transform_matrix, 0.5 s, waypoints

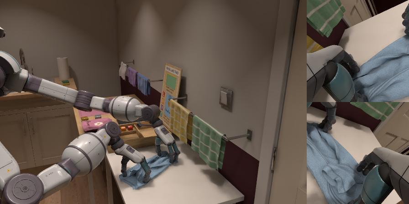R 738 -144 823, 0 0 -100, 90 -44 0, 86, tips 21 5 153, 30 111 154, 6 112 154. L 913 8 824, 1 2 -100, -66 75 0, 65, tips 22 -15 153, 30 -101 155, 6 -98 154. Base. Camera 693 -1215 1543, 12 94 -31, 99 -13 -1
right matrix: 0.440 0.898 -0.005 0.738 0.898 -0.440 0.000 -0.144 -0.003 -0.004 -1.000 0.823; gripper: 0.086; thumb: 0.021 0.005 0.153; index: 0.030 0.111 0.154; middle: 0.006 0.112 0.154
left matrix: -0.750 -0.662 0.011 0.913 -0.662 0.750 0.016 0.008 -0.019 0.005 -1.000 0.824; gripper: 0.065; thumb: 0.022 -0.015 0.153; index: 0.030 -0.101 0.155; middle: 0.006 -0.098 0.154
base: 0.000 0.000 0.000

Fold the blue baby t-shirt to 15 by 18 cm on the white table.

right matrix: 0.441 0.898 -0.013 0.737 0.898 -0.441 0.003 -0.143 -0.003 -0.013 -1.000 0.821; index: 0.029 0.111 0.154; middle: 0.006 0.110 0.154
left matrix: -0.750 -0.661 0.009 0.914 -0.661 0.750 0.017 0.006 -0.017 0.007 -1.000 0.821; gripper: 0.080; thumb: 0.021 -0.005 0.153; index: 0.030 -0.111 0.155; middle: 0.006 -0.110 0.155
